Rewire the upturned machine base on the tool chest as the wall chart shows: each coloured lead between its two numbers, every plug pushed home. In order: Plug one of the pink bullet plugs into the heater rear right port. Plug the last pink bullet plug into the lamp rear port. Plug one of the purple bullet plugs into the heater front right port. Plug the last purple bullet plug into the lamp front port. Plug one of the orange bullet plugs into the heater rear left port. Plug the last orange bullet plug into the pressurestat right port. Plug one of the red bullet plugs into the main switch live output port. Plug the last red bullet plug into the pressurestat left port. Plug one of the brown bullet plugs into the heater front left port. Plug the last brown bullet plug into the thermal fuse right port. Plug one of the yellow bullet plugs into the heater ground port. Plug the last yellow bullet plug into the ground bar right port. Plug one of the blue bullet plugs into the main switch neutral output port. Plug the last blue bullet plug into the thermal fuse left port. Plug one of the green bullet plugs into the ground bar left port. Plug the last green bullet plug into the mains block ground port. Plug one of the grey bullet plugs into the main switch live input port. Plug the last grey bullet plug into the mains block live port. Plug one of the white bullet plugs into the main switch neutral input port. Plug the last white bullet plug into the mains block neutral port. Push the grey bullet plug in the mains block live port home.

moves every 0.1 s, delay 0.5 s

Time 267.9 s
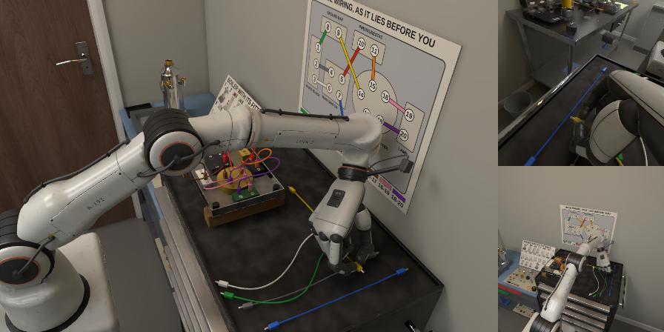C537 R559678394533590472423508436000t525552654i526580656m509563594r486559584l470558576e464603404

R487464528501479504500
R485460531502471507500t500503499l501500500
R485459532501465509500i501497498m500500499r500500499
R485460532500462510500i501496498m500501498r499501498l500501498
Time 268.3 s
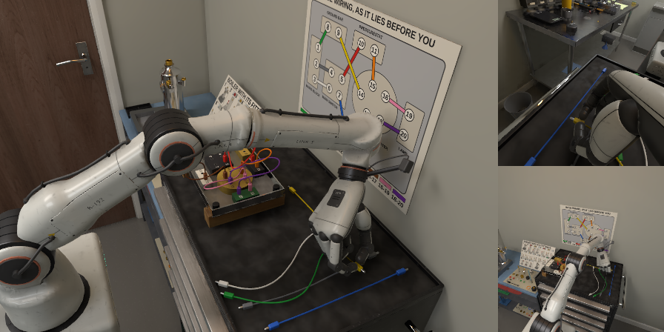C537 R559678394533590472424507436000t524552654i526580657m509562595r486559584l469558577e464602404

R486462531498462509500t501504499m500501497r499501497l500501498
R487465530497462508500i501495498m500501497r499501497l500501497
R489470531496462508500m500501497r500501497
R490474532494462508500m500501497r500501497l500501498
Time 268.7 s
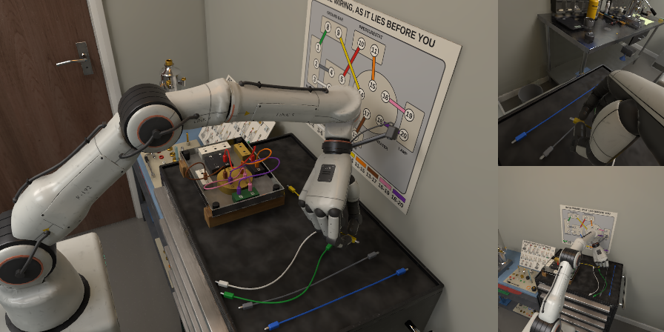C537 R555664406534593484446505416000t524552654i526580657m509562595r486559585l470557577e453589406

R490478534492462507500
R491482535491463506500
R492486536490463505500
R493488537489462505500
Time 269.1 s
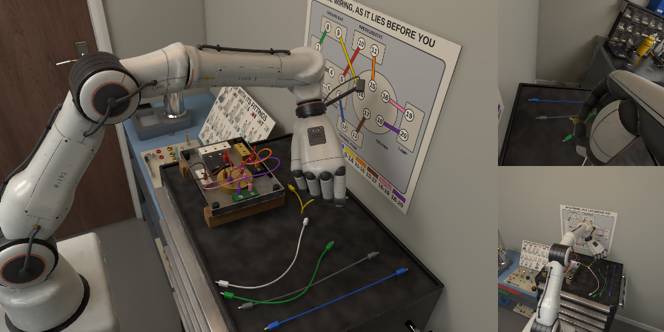C537 R548648421525597499502498400000t524553654i526579657m509563592r485560582l469559575e437575405

R493490537488464504500
R493491538487464503500
R492491539487464502500
R491490540485463501500
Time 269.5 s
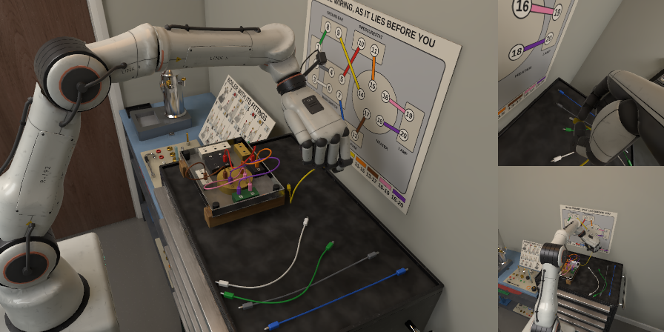C537 R544638435513599497557490418000t525553655i526579657m509564590r486560580l468560573e426569404

R491490540484464499500
R492491540485465497500
R491490543484464496500
R491490543483465495500
